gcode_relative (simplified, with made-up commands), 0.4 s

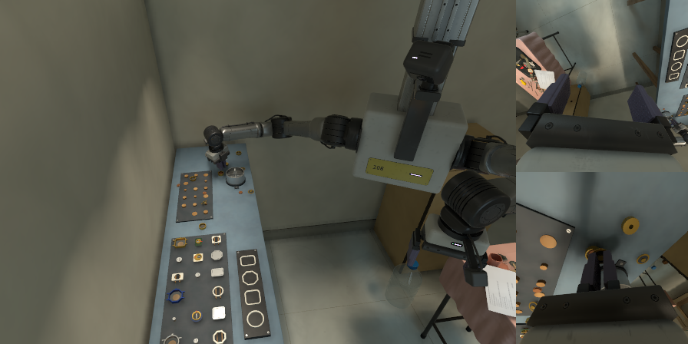R 15 -745 47, -12 8 -99, -91 38 14, 9. L 580 62 386, 0 0 -100, 0 -100 0, 94. Camera 1078 -129 914, -74 -30 -60, -36 93 -1

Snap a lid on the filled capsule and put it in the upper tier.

T1 G91 G1 X12.2 Y6.9 Z-0.5 A-3.7 B-5.9 C1.6 S7.0
T2 G91 G1 X0.0 Y-0.1 Z0.0
